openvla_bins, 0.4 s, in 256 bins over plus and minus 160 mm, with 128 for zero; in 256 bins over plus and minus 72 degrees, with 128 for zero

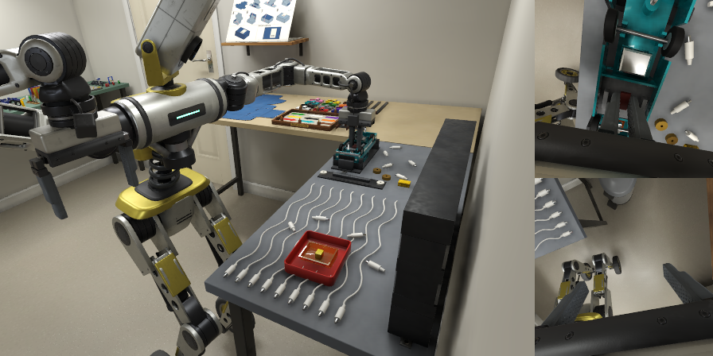R -272 25 553, 7 89 45, -63 39 -68, 110. L 305 -119 1190, 7 89 45, 85 18 -49, 13. Base. Camera 510, -7 -89 -45

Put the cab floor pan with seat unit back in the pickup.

128 128 128 128 128 128 255 128 128 128 128 128 128 65 128 128 128
